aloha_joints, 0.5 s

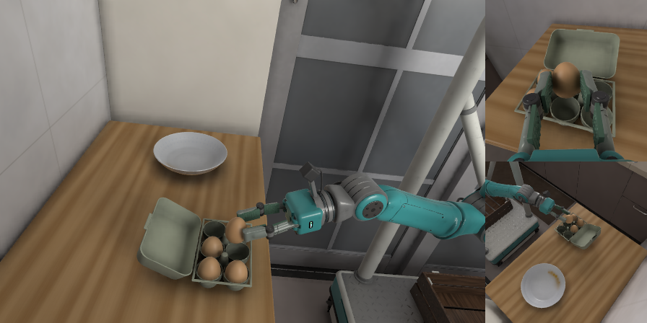R joints -14 -11 120 2 -31 -2, 855 139 98, 95 25 -20, 25 -97 1, 34. Camera 915 577 528, -6 -83 -55, -99 -1 12
[-0.240, -0.189, 2.097, 0.030, -0.541, -0.036, 0.35]

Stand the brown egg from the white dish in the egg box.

[-0.242, -0.205, 2.072, 0.043, -0.490, -0.041, 0.33]
